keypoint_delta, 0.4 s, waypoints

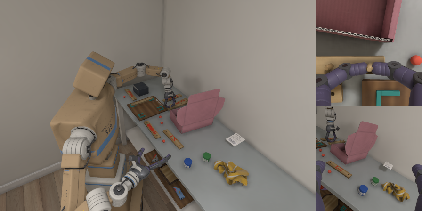R 2 684 535, 55 7 84, 80 -33 -50, 126, tips 0 -74 146, 0 74 147. L 130 959 1226, 17 96 -24, -82 0 -58, 3, tips 0 11 129, 0 -9 130. Base. Camera 1030, 2 61 79, 100 -3 0

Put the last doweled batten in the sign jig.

R499500500 L411457517503501502496501497t500489493i500518488 B500500500
